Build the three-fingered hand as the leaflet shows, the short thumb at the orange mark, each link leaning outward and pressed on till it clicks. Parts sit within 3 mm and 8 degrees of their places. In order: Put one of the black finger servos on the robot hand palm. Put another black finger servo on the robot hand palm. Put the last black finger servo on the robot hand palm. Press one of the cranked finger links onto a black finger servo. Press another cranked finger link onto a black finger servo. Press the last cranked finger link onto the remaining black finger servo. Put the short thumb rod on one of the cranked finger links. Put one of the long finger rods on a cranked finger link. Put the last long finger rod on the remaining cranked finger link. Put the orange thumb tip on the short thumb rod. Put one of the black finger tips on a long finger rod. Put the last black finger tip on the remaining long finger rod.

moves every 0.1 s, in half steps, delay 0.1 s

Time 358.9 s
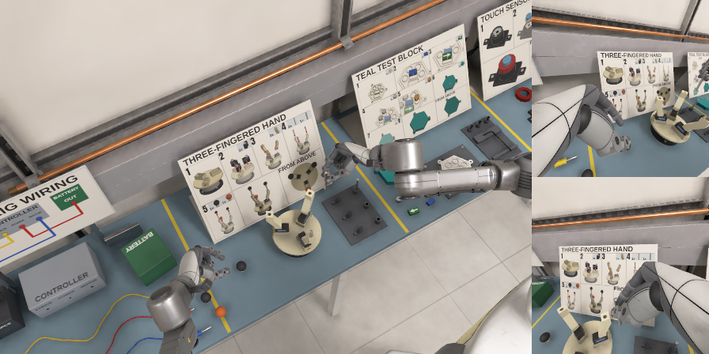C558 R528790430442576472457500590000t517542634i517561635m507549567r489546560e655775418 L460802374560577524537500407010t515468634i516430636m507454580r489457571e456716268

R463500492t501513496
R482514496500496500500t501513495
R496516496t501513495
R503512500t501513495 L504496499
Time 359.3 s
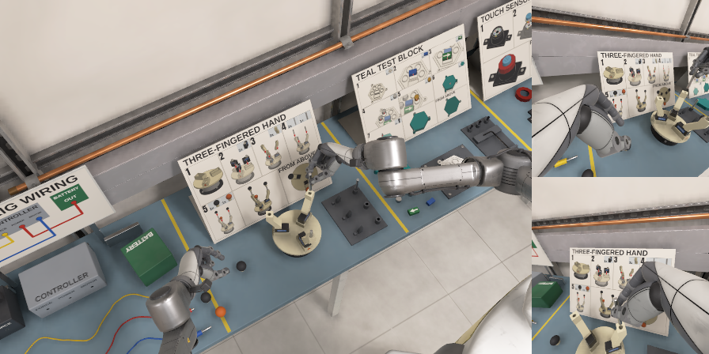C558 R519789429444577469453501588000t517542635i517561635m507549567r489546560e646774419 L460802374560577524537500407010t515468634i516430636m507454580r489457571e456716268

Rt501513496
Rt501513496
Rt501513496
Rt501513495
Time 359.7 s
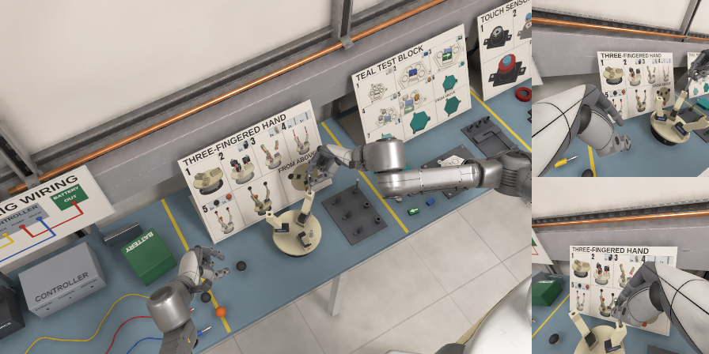C558 R519791429444577469453501588000t517542635i517561635m507549567r489546560e647775419 L460801374560577524537500407010t515468634i516430636m507454580r489457571e456716267

R506498497501500504500t501513495
R508500494506500508500t501513495
R508504494507500507500t501512496
R506506497t501512496
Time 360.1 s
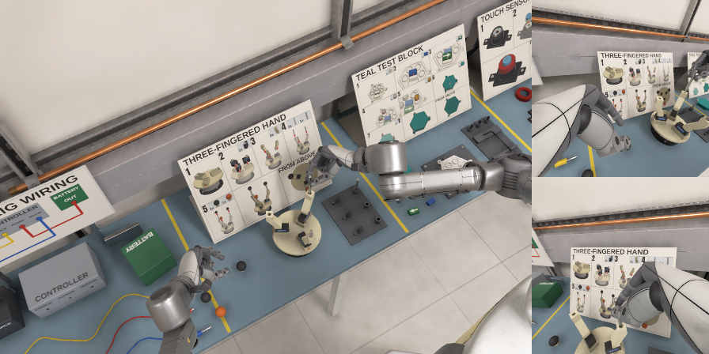C558 R520791428441576472453496588000t517542634i517561635m507549567r489546560e648777417 L460801374560577524537500407010t515468634i516430636m507454580r489457571e456716267

R503506497t501512496
R501506499t501513496
R503506500t501513496
R504504501t501513496
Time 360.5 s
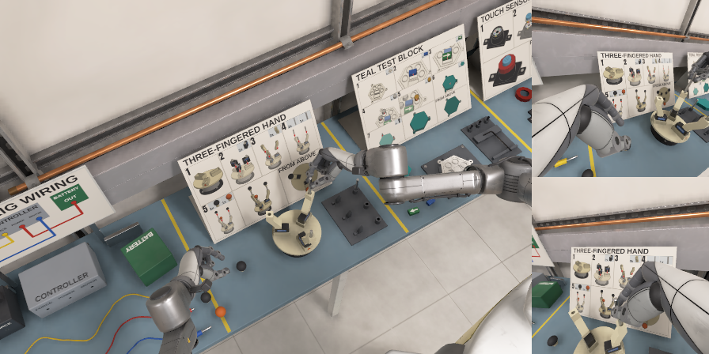C558 R519792428441576472453496588000t517542634i517561635m507549567r489546560e648778416 L460801374560577524537500407010t515468634i516430636m507454580r489457571e456716267

R504504499t501513495
R504504499t501513495
R503506500t501513495
R503508500t501512496
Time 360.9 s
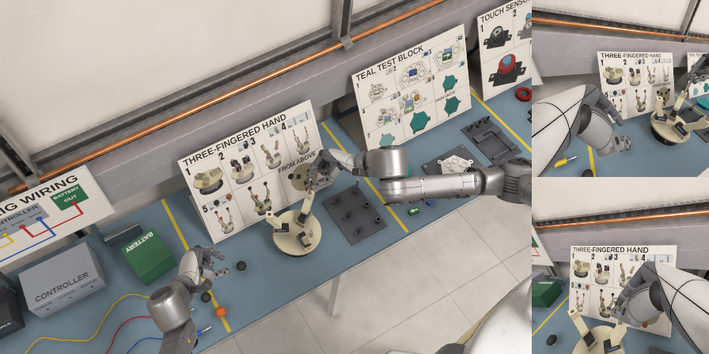C558 R520794428441576472453496588000t517542634i517561635m507549567r489546560e649778415 L460801374560577524537500407010t515468634i516430636m507454580r489457571e456716267

R503510500t501512496
R504510499t501512496
R504510499t501513496
R504510499t501513496
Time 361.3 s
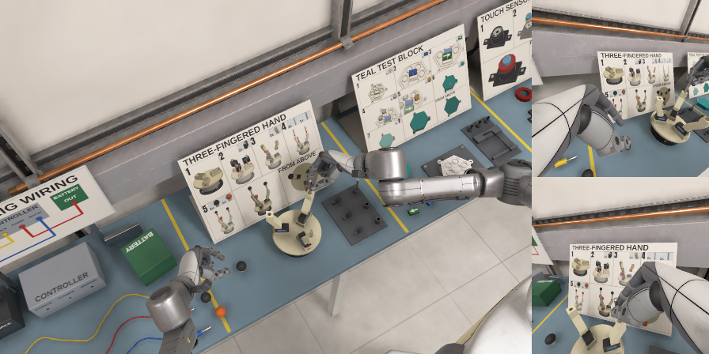C558 R520796428441576472453496588000t517542634i517561635m507549567r489546560e649779415 L460801374560577524537500407010t515468634i516430636m507454580r489457571e456716267

R503510500t501513496
R503508500t501513495
Rt501513495
Rt501513495
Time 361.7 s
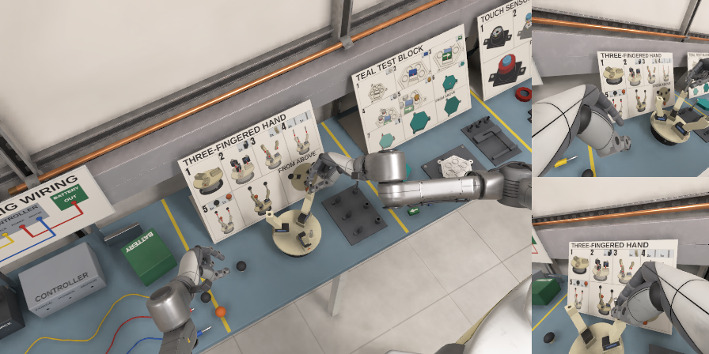C558 R520798428441576472453496588000t517542634i517561635m507549567r489546560e649780414 L460801374560577524537500407010t515468634i516430636m507454580r489457571e456716267

Rt501512496
Rt501512496
Rt500507498i501493498
R501496499t500501500i500499500
Rt500499500i500501500
R503494500
R507492501t500500499i500501499
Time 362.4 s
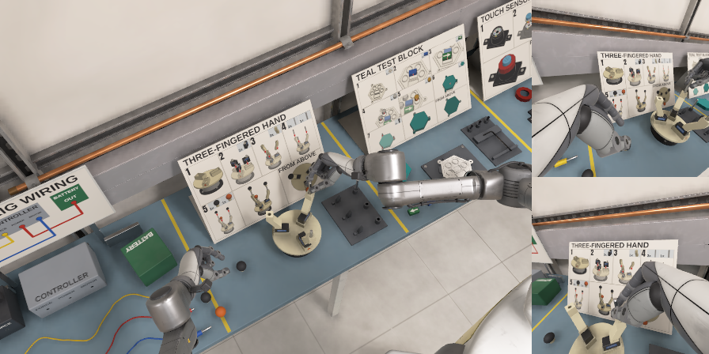C558 R520798428441576472453496588000t517541635i517562636m507549567r489546560e649780414 L460801374560577524537500407010t515468634i516430636m507454580r489457571e456716267

R513488504t500499500i500501500
R520480508t499496500i499505500
R533468515t499492500i499508500m500499505r500498505e526476520
R551468522500504500500i499506500m500499504e543474519
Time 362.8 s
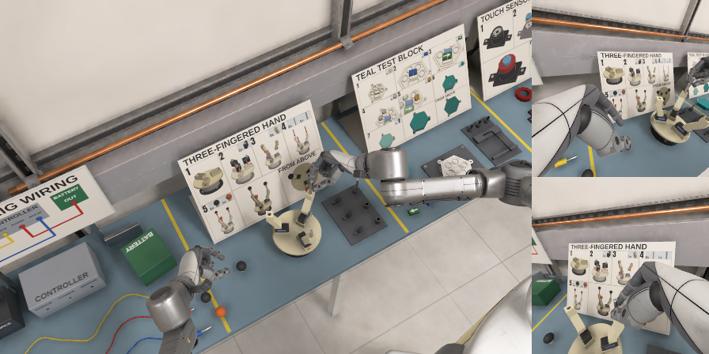C558 R521796429441576472453496588001t517539634i517564635m507549567r489546560e651779415 L460801374560577524537500407010t515468634i516430636m507454580r489457571e456716267

R575480532500514500500i499502500m500499508r500499506e559486505
R591504536497522500500i500499500r500499506
R597528536497526500500i500499500r500499506
R598548534497528500500m499501503
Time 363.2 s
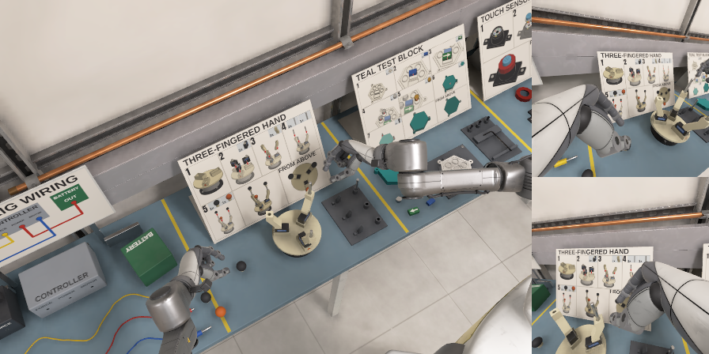C558 R535792435438575477461496592010t516532634i516570635m507547575r489544567e663777415 L460801374560577524537500407010t515468634i516430636m507454580r489457571e456716267

R594560533499528499500m499500502e567530448
R589568532499528499500m500500502e560528447
R585574533499530499500m500500502e552530441
R578574529497528500500m500500502 L503498500
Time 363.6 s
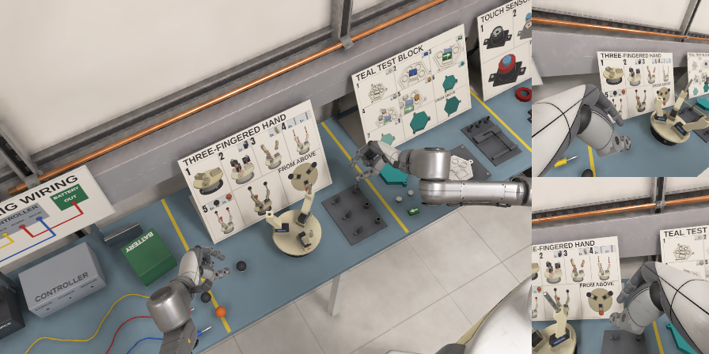C558 R555805443435575489481498598010t516532634i516570635m507547578r489543571e680784402 L460801374560577524537500407010t515468634i516430636m507454580r489457571e456716268

R565570525497526500500m500500502
R550566521499522499500
R528558517500518500500
R509548511500514500500
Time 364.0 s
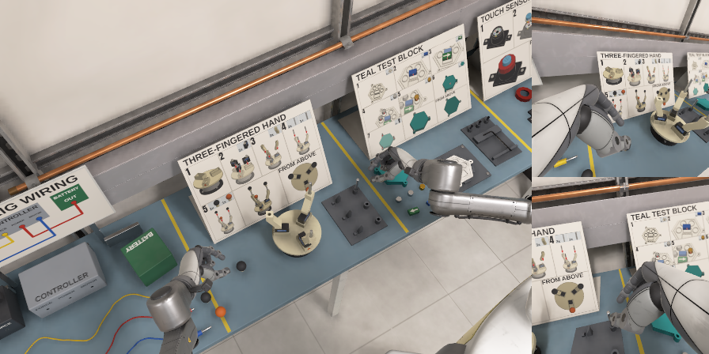C558 R567818448434575498497500600010t516532634i516570635m507547580r489543571e684789393 L460801374560577524537500407010t515468634i516430636m507454580r489457571e456716268

R492532503
R489518500
R493506499
hold
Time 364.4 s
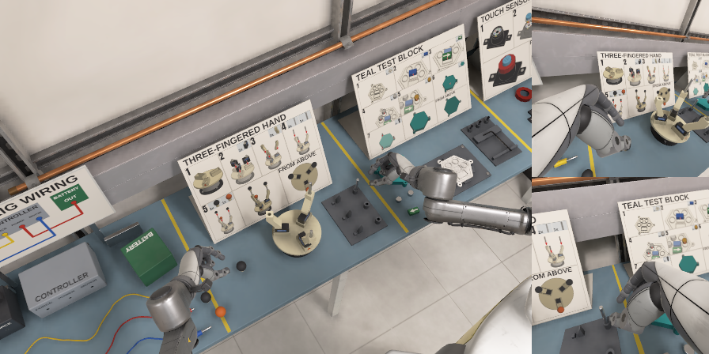C558 R566826450434575502503500600010t516532634i516569635m507547580r489543571e680793388 L460801374560577524537500407010t515468634i516430636m507454580r489457571e456716268

hold
hold
R494506500e490500507
R484514502
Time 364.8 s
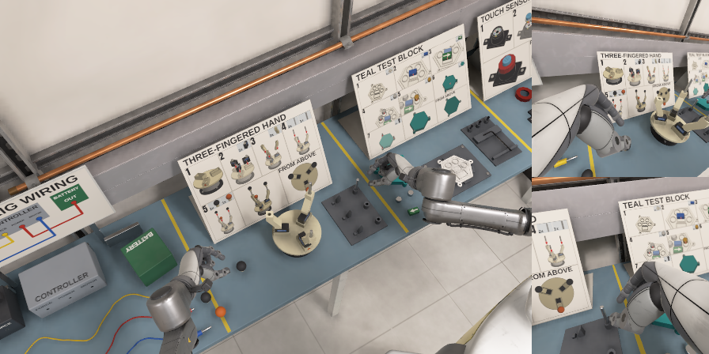C558 R566826450434575502503500600010t516532634i516569635m507547580r489543571e680793388 L460801374560577524537500407010t515468634i516430636m507454580r489457571e456716268

R476522502
R472524500
R473522499500502500500
R479518499
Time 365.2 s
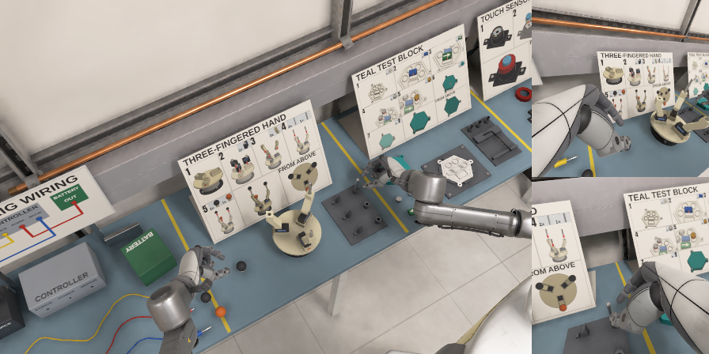C558 R560830450434576502503500600010t516532634i516569635m507547580r489543571e675795388 L460801374560577524537500407010t515468634i516430636m507454580r489457571e456716268

R486514500
R493508501
R497502500
hold
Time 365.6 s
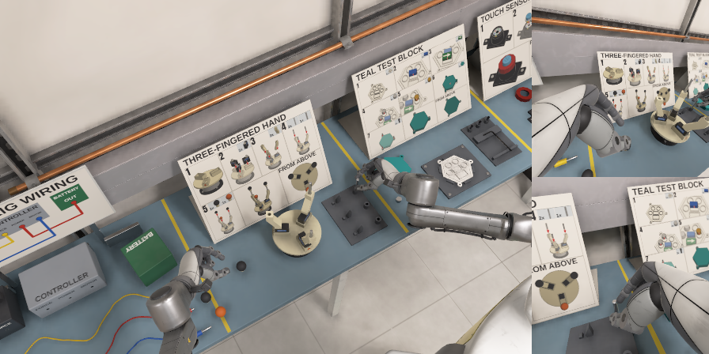C558 R557833451435576502504500600010t516532634i516569635m507547580r489543571e670797387 L460801374560577524537500407010t515468634i516430636m507454580r489457571e456716268

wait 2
Rt500503500i500497500
Rt501505500i501495500
hold
Rt501504500i501495500
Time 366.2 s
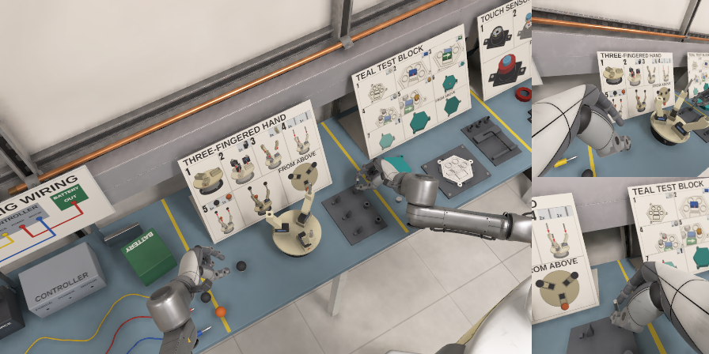C558 R557833451435576502504500600005t516535634i517566636m507547580r489543571e670797387 L460801374560577524537500407010t515468634i516430636m507454580r489457571e456716268

Rt501504500i500495500
Rt501504500i500495500
Rt500504500i500495500
Rt500501500i500498500
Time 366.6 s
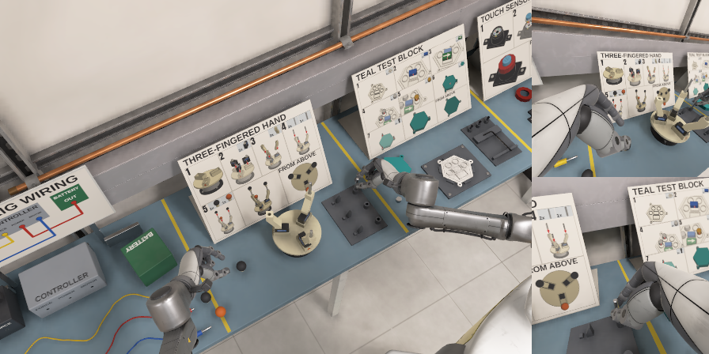C558 R557833451435576502504500600000t517539634i517561636m507547580r489543571e670797387 L460801374560577524537500407010t515468634i516430636m507454580r489457571e456716268

Rt500505498i501494498m500500499r500500499
Rt501510496i502490495m500500496r500500497
Rt501513495i502488495
Rt501513496m500500497r500500497
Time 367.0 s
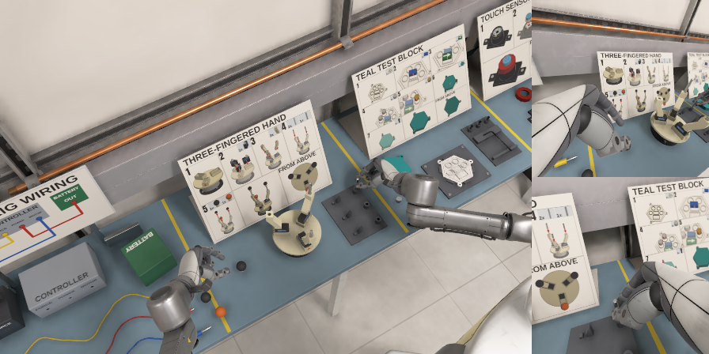C558 R557833451435576502504500600000t517540634i518560635m507547578r489544569e670797387 L460801374560577524537500407010t515468634i516430636m507454580r489457571e456716268

R503496500t501512496i502488496m500500497r500500497
R503490500t501512496m500500497r500500497
R503476500t501512496m500500497r500500497
R501458499t501512496m500500497r500501497e506486523
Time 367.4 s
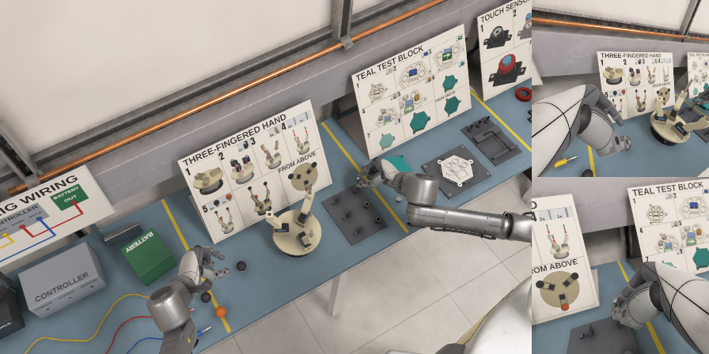C558 R557831451435576502504500600000t517541634i517560635m507548574r489544565e671797388 L460801374560577524537500407010t515468634i516430636m507454580r489457571e456716268

R501446484500494500500t501512496m500500497r500501497
R501442459500486500500t501512496m500500497r500501497
R489440439500480500500t501512496m500500497r500501498
R470438431500476500500t501512496m500500497
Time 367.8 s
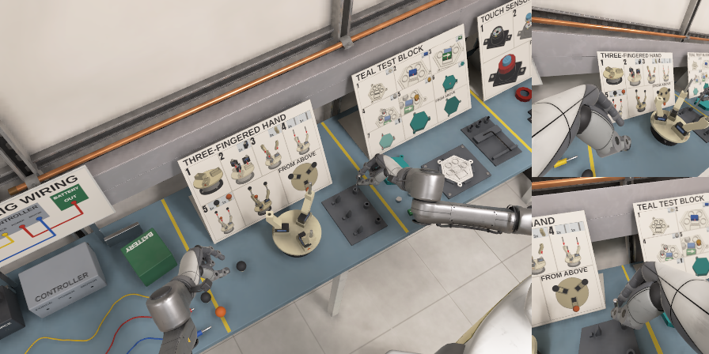C558 R557822445435576499498500600000t517541634i517560635m507548571r489545562e673794391 L460801374560577524537500407010t515468634i516430636m507454580r489457571e456716268

R451438433500474500500t501512496m500501498r500501499e478482537
R438440437500474500500t501512496r499501499e465482544
R433444440497474500500t501512496e452482546
R427446443497474500500t501512496e441482546
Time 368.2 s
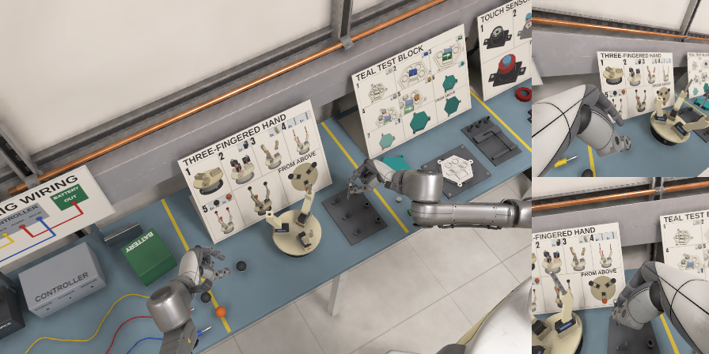C558 R546810432436576488481499598000t517541634i517560635m507549568r489546560e671791397 L460801374560577524537500407010t515468634i516430636m507454580r489457571e456716268

R426446447500474500500t501512496e434478545
R422446451500474500500t501512496
R419448454500474500500t501512496
R416450457500474500500t501512496
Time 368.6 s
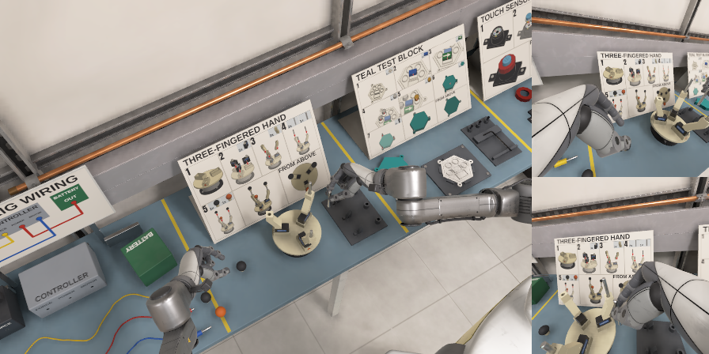C558 R530799421439576476464500593000t517541634i517560635m507549568r488546560e658788405 L460801374560577524537500407010t515468634i516430636m507454580r489457571e456716268

R413454460500474500500t501512496e416466538
R412454464499474501500t501512496e413458538
R411458471499474501500t501512496e413456532
R409464478499476501500t501512496e411456525
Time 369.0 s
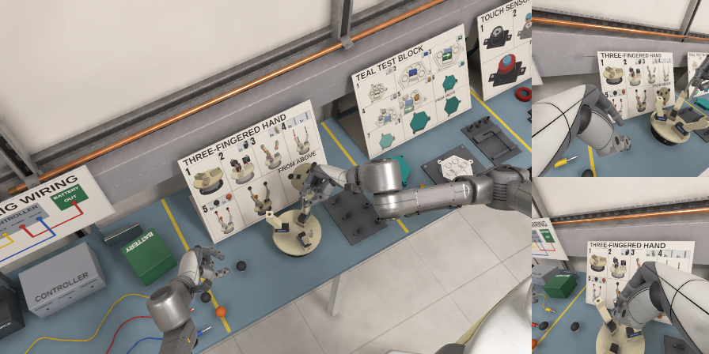C558 R512790412445576465447500585000t517541634i517560635m507549568r488546560e641781412 L460801374560577524537500407010t515468634i516430636m507454580r489457571e456716268

R415474490500478500500t501512496e418456521
R425484502501480501500t501512496e429458518
R441496515500484503500t500512496e446466512
R462508522500490503500t500512496e468476507
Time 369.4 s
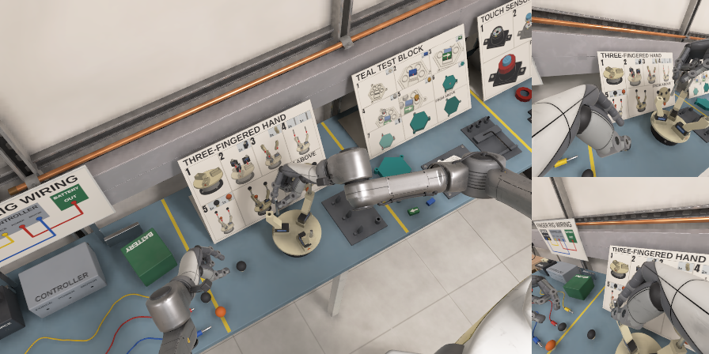C558 R495786410451576457434500575000t517541634i517560635m507549568r488546560e624772417 L460801374560577524537500407010t515468634i516430636m507454580r489457571e456716267

R483516520t500512496
R497516511501498501500t500512496
R503512503t500512496
R503504500500500500500t500512496
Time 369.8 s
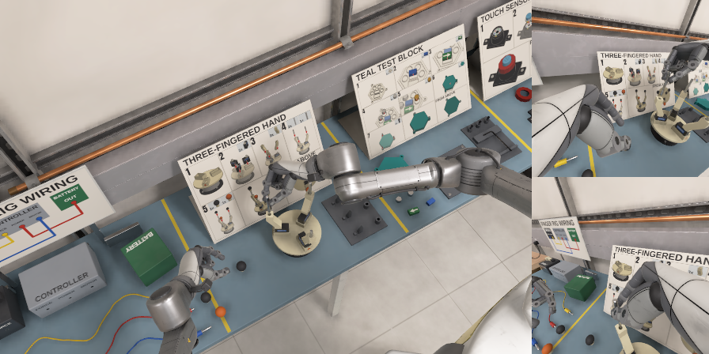C558 R491790414452576455431500573000t517541634i517560635m507549568r488546560e621769418 L460801374560577524537500407010t515468634i516430636m507454580r489457571e456715267

Rt500512496
Rt500512496
Rt500512496
Rt500512496
R504498499t500512496
Rt500512496
R504496499t500512496
